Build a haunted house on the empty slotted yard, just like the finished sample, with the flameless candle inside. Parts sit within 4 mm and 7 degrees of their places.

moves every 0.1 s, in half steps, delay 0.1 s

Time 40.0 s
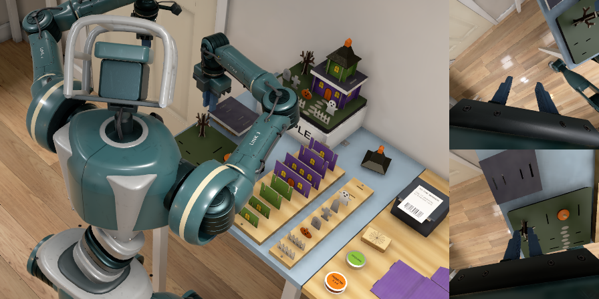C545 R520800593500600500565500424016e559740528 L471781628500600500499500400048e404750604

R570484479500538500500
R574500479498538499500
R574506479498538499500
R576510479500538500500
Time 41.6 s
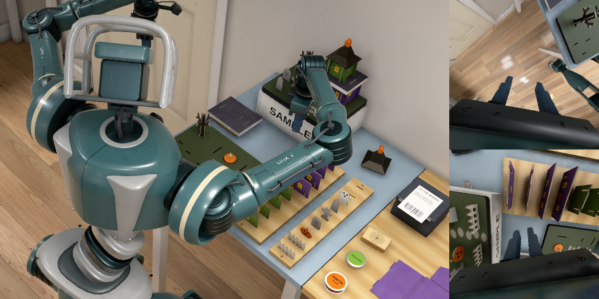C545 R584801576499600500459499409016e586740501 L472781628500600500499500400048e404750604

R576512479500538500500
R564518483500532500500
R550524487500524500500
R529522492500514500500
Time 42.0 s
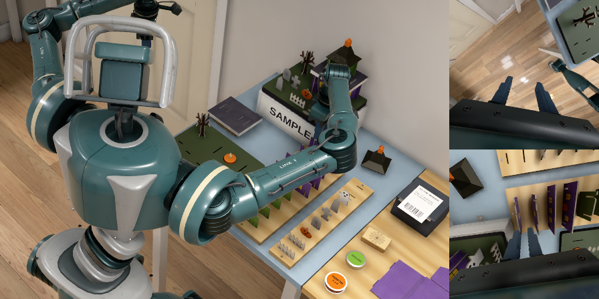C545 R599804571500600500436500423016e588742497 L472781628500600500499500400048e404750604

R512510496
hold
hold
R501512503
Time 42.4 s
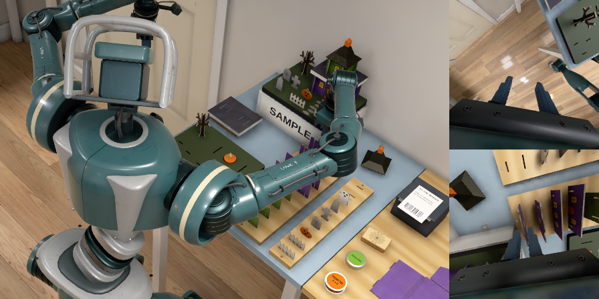C545 R603806570499600500431500428016e589744497 L471781628500600500499500400048e404750604

R503526503
R501536503
R499534502
R500528500
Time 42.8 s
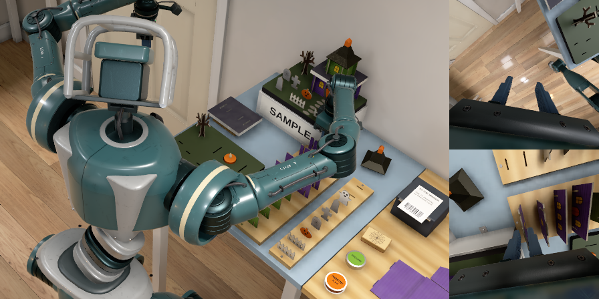C545 R604811571499600500431500428016e589746498 L471781628500600500499500400048e404750604

R500520500
hold
hold
R500500500500500500484
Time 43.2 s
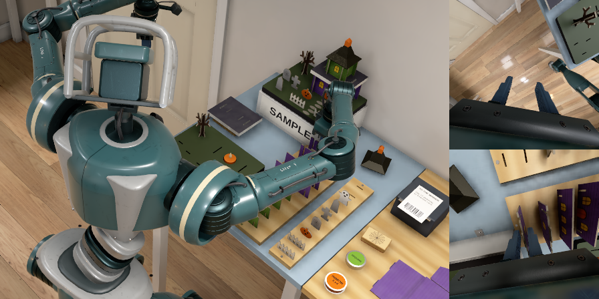C545 R603816571499600500431500428016e589749498 L471781628500600500499500400048e404750604

hold
hold
hold
R500498500
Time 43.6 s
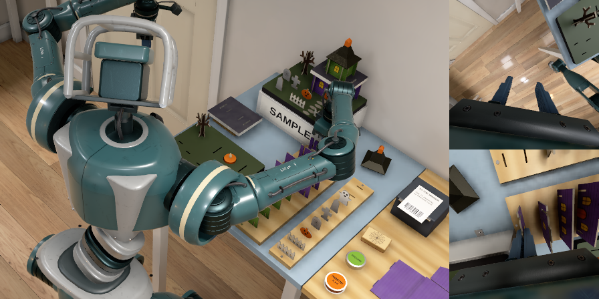C545 R603816571499600500431500428003e589749498 L471781628500600500499500400048e404750604

R500484500
R500466500
R500440500
R497422501500498500500
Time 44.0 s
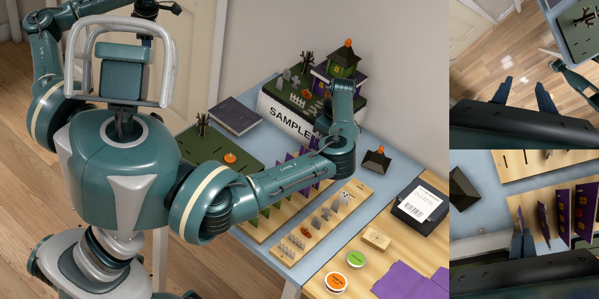C545 R603812571499600500431500428002e589747498 L471781628500600500499500400048e404750604

R496416500500490500500
R487422500500478500500e492458499
R470440501500470500500
R449462505498466499500
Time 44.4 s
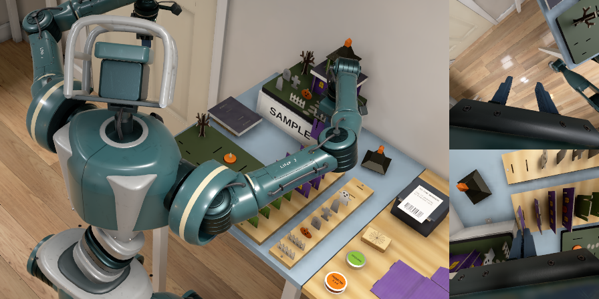C545 R602795571500600500437500422002e588739497 L472781628500600500499500400048e404750604

R438486507498462499500
R432502505500462500500
R432510505499464502500
R432512505499464502500
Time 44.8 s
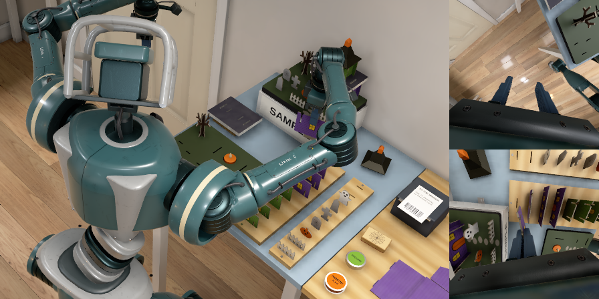C545 R589790572500600500461500408002e587736497 L471781628500600500499500400048e404750604

R431516506500464500500
R432516505502464501500
R432514505499462502500
R432514505499462502500
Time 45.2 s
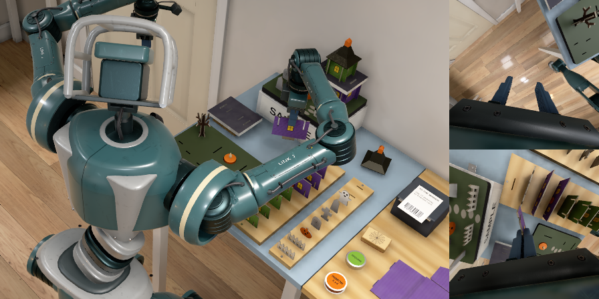C545 R575794573500600500488500401002e586736498 L471781628500600500499500400048e404750604

R430514506500464500500
R431514506500464500500
R432514505500464500500
R432516505500464500500e485500522
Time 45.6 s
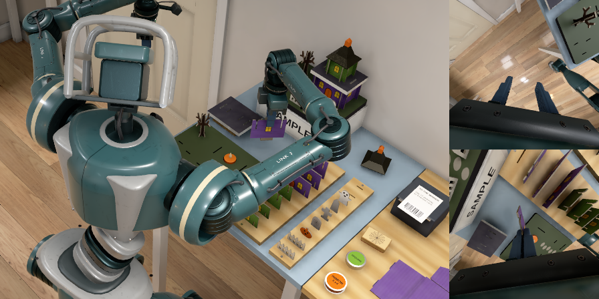C545 R559796574500600500516500401002e584737503 L471781628500600500499500400048e404750604

R432514505500462500500e481498527
R431514506499464502500e481504527
R431516506499464502500e479504528
R434518505500464500500e479508528
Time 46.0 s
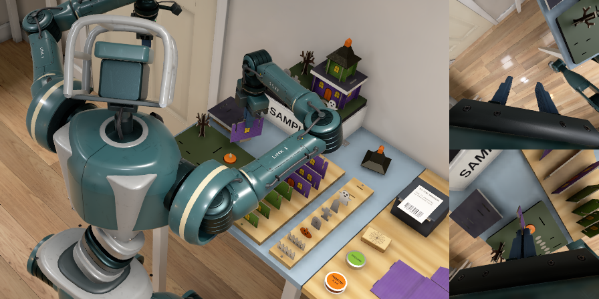C545 R544800575500600499543500410002e580737509 L471781628500600500499500400048e404750604

R437522504502464501500e478512530
R441530504502464501500
R460536504500472500500
R478536502500482500500
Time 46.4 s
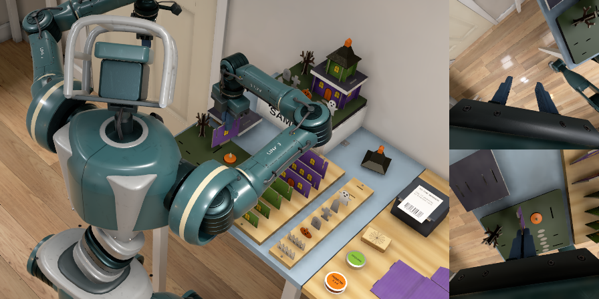C545 R530805576500600500566500425002e575740515 L471781628500600500499500400048e404750604

R491522501500492500500
hold
hold
hold
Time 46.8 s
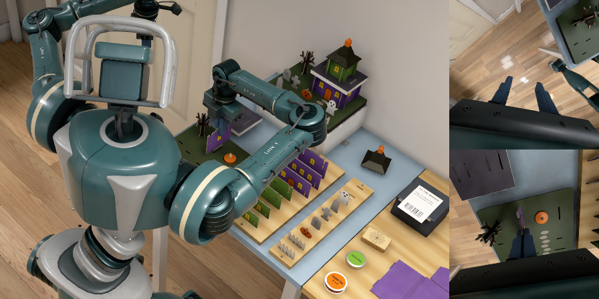C545 R527810576500600500572500431002e573742518 L471781628500600500499500400048e404750604

R500502500
R500506500
R500510500499498502500
R502514501
R502518501500500500500
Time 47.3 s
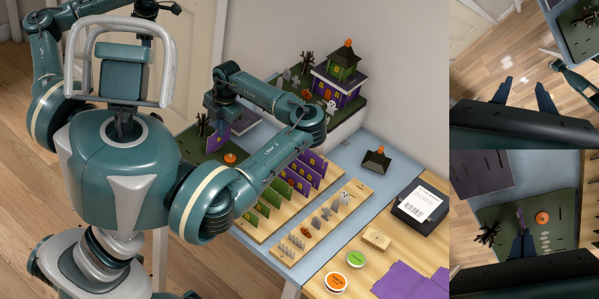C545 R527811576499600499573500431002e573743518 L471781628500600500499500400048e404750604

R500520500
R500514500
R500506500
hold
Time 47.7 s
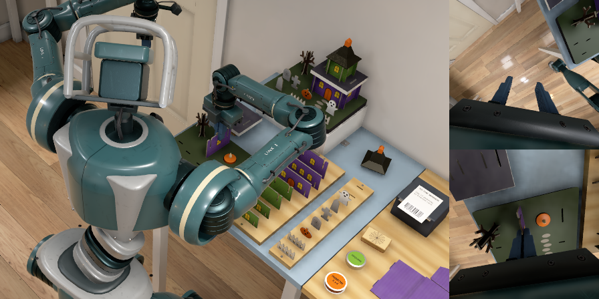C545 R527814576499600500573500431002e573745518 L471781628500600500499500400048e404750604

hold
R500504500500500500514
hold
hold
hold
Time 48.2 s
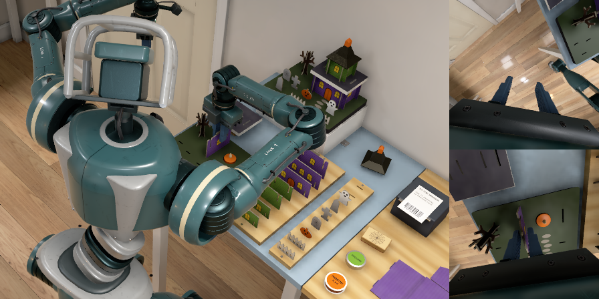C545 R527815576499600500573500431016e573745518 L471781628500600500499500400048e404750604

R500486500
R500464500
R503446499500506500500
R509438499500518500500
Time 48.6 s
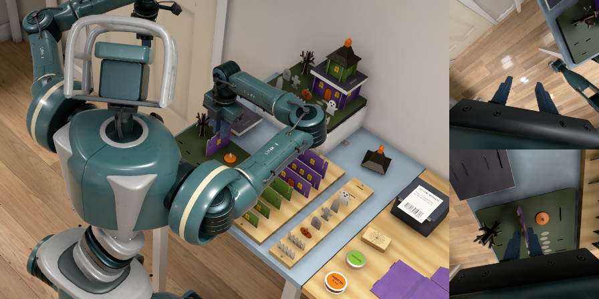C545 R527810576499600500572500431016e574744518 L471781628500600500499500400048e404750604

R523444496500528500500
R539460493500532500500
R549478488500534500500
R555490489500536500500
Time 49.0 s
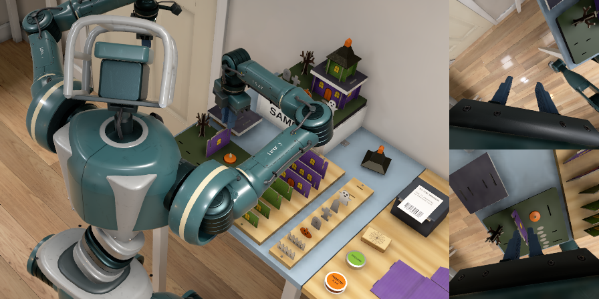C545 R534799575499600500556500417016e576738514 L471781628500600500499500400048e404750604

R558498487498538499500e523492468
R558502487498536499500e520492469
R558504487500536500500
R558506487500536500500
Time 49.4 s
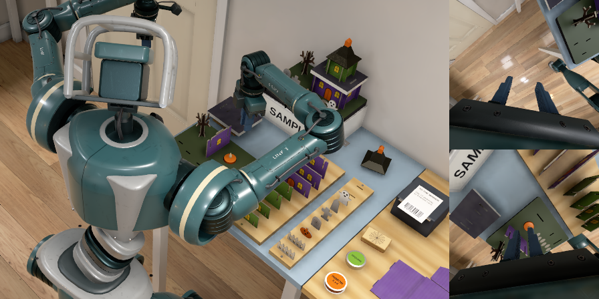C545 R546799572499600499531500405016e581736507 L471781628500600500499500400048e404750604

R558506487500536500500
R558506487500536500500
R558504487500538500500
R555504489500536500500
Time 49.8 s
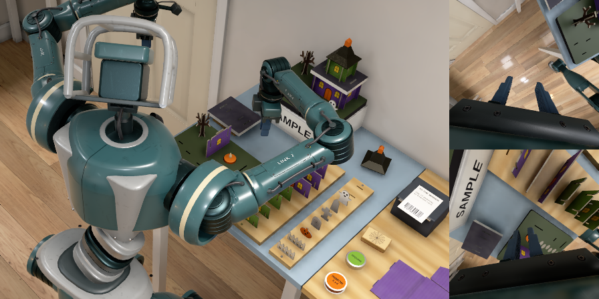C545 R559800569499600500504500400016e585737500 L471781628500600500499500400048e404750604

R558504487501536498500
R558506487501536498500
R558504487500536500500
R558504487498536499500
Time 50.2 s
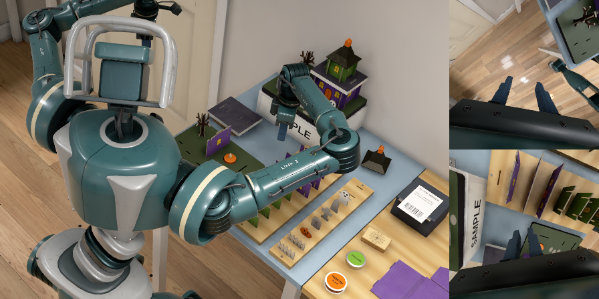C545 R572801567500600500476500403016e589738494 L471781628500600500499500400048e404750604

R558504487498538499500
R557506489500536500500e506498483
R558506487500536500500
R558508487500536500500
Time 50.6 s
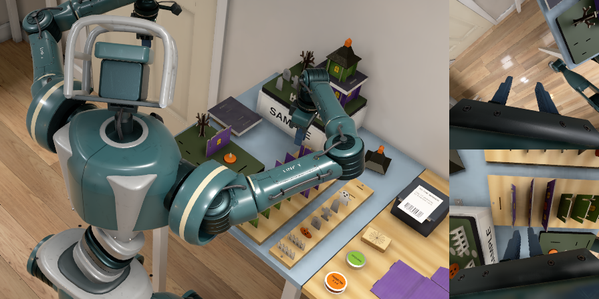C545 R585802564500600500450500413016e591739490 L471781628500600500499500400048e404750604

R551516489500532500500
R541522492501526498500
R526518495501516498500
R511508498
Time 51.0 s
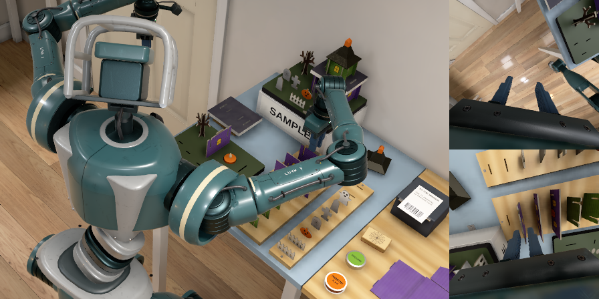C545 R595806562500600500432500427016e592741488 L472781628500600500499500400048e404750604

R503502499500502500500
hold
hold
R499514502
R500526504
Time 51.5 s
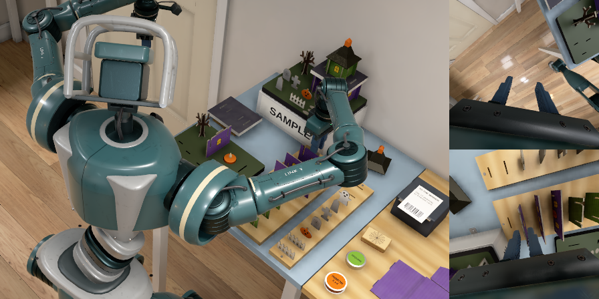C545 R595806562500600500431500428016e592741487 L471781628500600500499500400048e404750604

R501534503
R500534500
R498530499
R500520500
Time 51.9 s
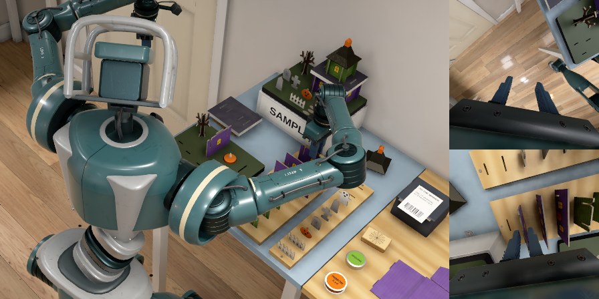C545 R595813562500600500431500428016e592744488 L471781628500600500499500400048e404750604

hold
R500502500
R500500500500500500484
hold
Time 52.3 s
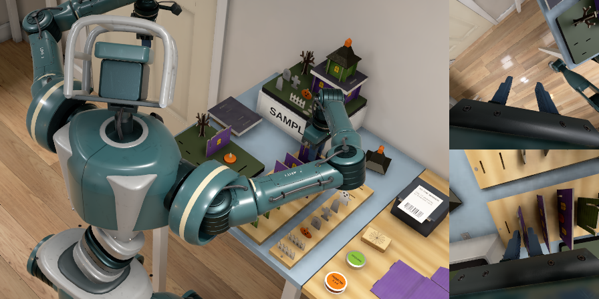C545 R595816562500600500431500428016e592746489 L471781628500600500499500400048e404750604

hold
hold
R499498502
R499484502
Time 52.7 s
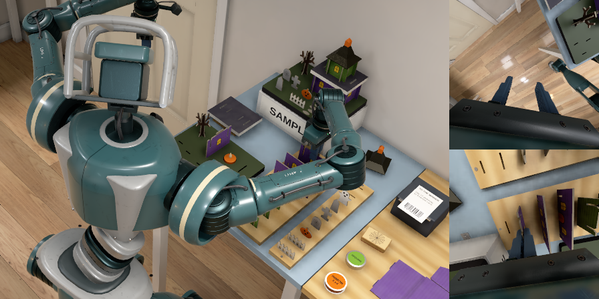C545 R595816562500600500431500428002e592746489 L471781628500600500499500400048e404750604

R500464500
R498444499500496500500
R498432499500488500500
R492436499500478500500
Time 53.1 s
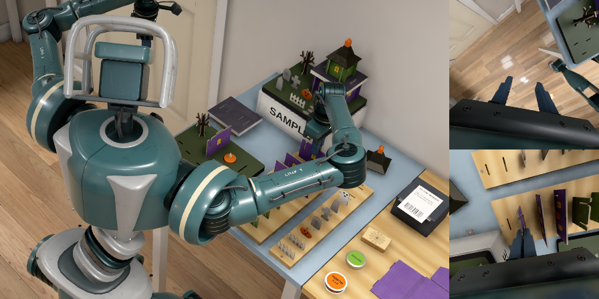C545 R595808563500600500432500427002e592743488 L471781628500600500499500400048e404750604

R484448498500468500500
R469462497499462502500e496478494
R458472497499462502500
R452484497500462500500
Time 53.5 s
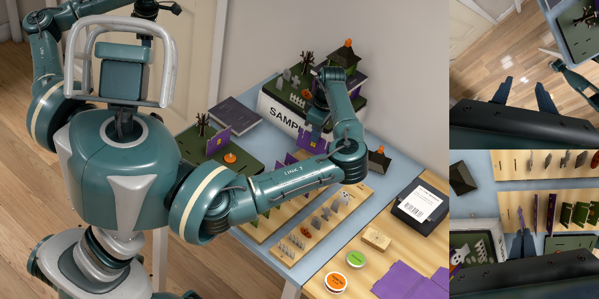C545 R591797562499600500450500414002e591738487 L472781628500600500499500400048e404750604

R448492496500462500500
R448498496500462500500
R448504498500462500500
R448506498500462500500
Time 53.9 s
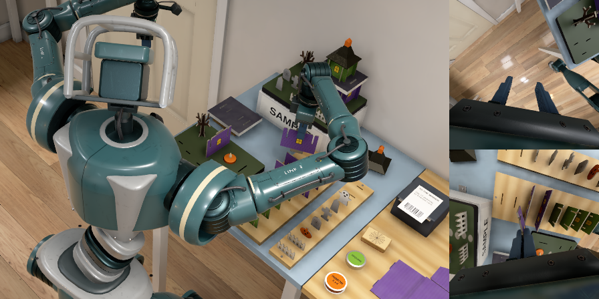C545 R581794561500600500477500403002e591736487 L471781628500600500499500400048e404750604

R448504498500462500500
R446504495499462502500
R446504495499462502500
R448504496500464500500
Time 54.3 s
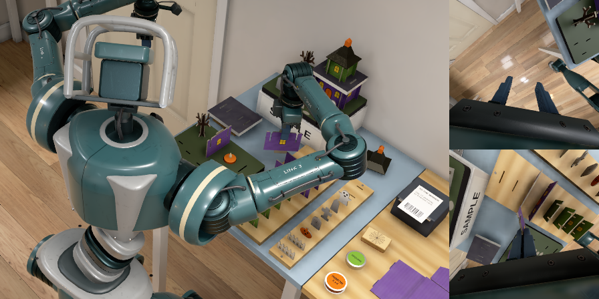C545 R569795560500600500506500400002e591736488 L471781628500600500499500400048e404750604

R448506498500462500500e493494514
R448508498500462500500
R448510496500462500500
R450516496499462502500
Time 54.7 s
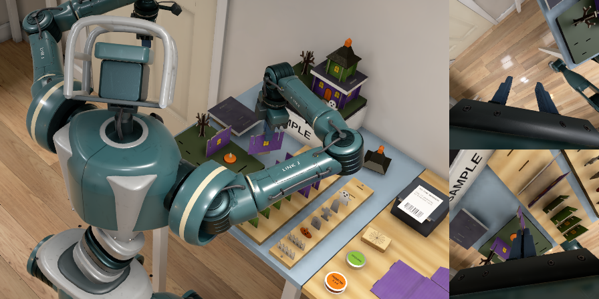C545 R557797560500600500534500406002e589736491 L471781628500600500499500400048e404750604

R456524497499464502500
R465534497500464500500
R473542498502464501500
R481546499500468500500
